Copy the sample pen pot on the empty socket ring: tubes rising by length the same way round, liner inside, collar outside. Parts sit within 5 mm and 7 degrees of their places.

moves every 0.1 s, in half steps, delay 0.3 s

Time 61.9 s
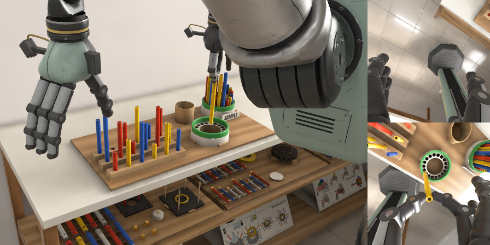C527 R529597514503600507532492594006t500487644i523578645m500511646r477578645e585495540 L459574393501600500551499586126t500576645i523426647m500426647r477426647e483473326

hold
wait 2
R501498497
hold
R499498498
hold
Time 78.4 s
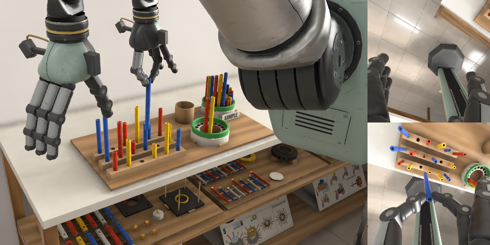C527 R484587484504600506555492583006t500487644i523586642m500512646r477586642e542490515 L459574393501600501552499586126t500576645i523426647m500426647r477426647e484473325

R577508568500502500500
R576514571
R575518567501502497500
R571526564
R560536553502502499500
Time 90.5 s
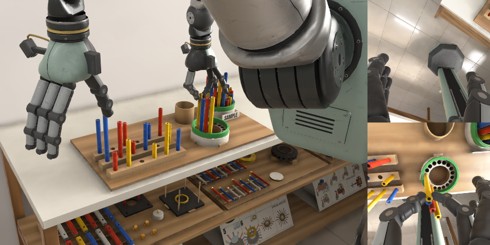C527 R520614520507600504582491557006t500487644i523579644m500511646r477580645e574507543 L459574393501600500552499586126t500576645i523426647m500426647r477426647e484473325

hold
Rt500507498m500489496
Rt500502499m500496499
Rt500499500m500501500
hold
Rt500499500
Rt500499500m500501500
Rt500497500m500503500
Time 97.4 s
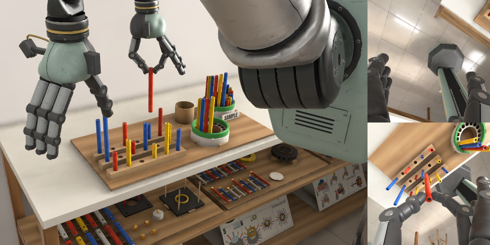C527 R486586501507600500600493499006t500487644i523584643m500511645r477582644e546491520 L459574393501600501552499586126t500576645i523426647m500426647r477426647e484473325

R579476556500494500500r500499500e578488527
R570486549500496500500i500499500r500498501
R559500543501496497500i500498501r500498501
R546512533
R533524523500498500500
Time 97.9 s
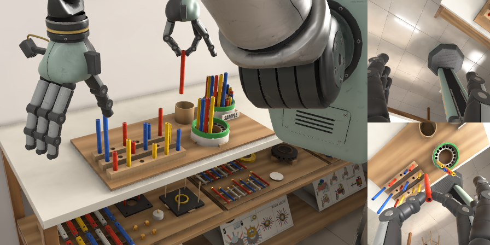C527 R508579516507600500600493503006t500487644i523579644m500511645r477582644e570487531 L459574393501600501552499586126t500576645i523426647m500426647r477426647e484473325

R527538519500498500500
R523556514
R515576509
R508582503
R504576500
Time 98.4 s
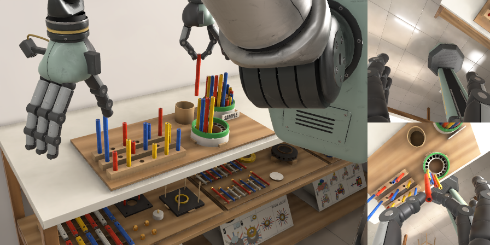C527 R518586524508600500600492506006t500487644i523578645m500511645r477580644e581491537 L459574393501600500551499586126t500576645i523426647m500426647r477426647e483473326

R502560499
R502542499
R502524499
hold
hold
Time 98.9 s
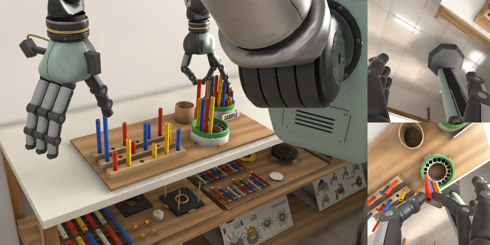C527 R519605525509600500599491506006t500487644i523578645m500511645r477580645e578501542 L459574393501600500552499586126t500576645i523426647m500426647r477426647e483473326

hold
hold
hold
R501498497
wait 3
R501504493
R502510488
R501518491m500487495r500499500
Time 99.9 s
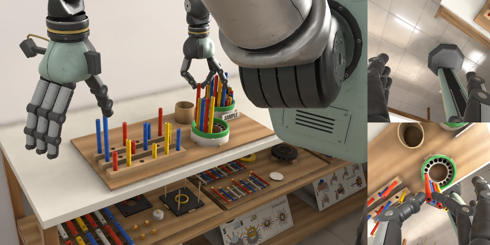C527 R519607525508600500599492506006t500487644i523578645m500511645r477580645e577503542 L459574393501600500552499586126t500576645i523426647m500426647r477426647e483473326

R500522496
R502520499
R502518499r500499500e496520506
R502518499e497526508
R502518499e496524506
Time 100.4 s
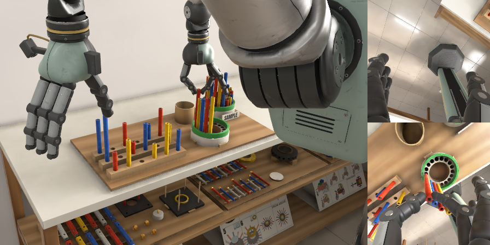C527 R519612523508600500599492506006t500487644i523578645m500511646r477579645e575504542 L459574393501600500552499586126t500576645i523426647m500426647r477426647e483473326

R504526498
R502530499
R500516500t500505498i500499500m500492496
R502504499t500496502i500524484m500506503r500525484
Rt500497502m500502502r500524485
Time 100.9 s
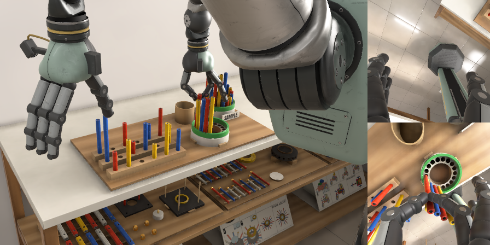C527 R519618523508600501599491506000t500491642i523578645m500505643r477578645e574510544 L459574393500600500552499586126t500576645i523426647m500426647r477426647e484474325

Rt500501500i500517490m500497499r500516490
Rt500498501i500508493m500503501r500507494
hold
Rt500498501r500503497
Rm500502501
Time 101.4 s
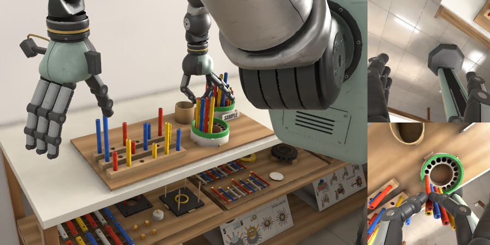C527 R519619523508600501599492506000t500490644i523600632m500506645r477599632e574511544 L459574393500600500552499586126t500576645i523426647m500426647r477426647e484473325

Ri500501500
Ri500500501
R502492499i500500501
R502480499
R502466499
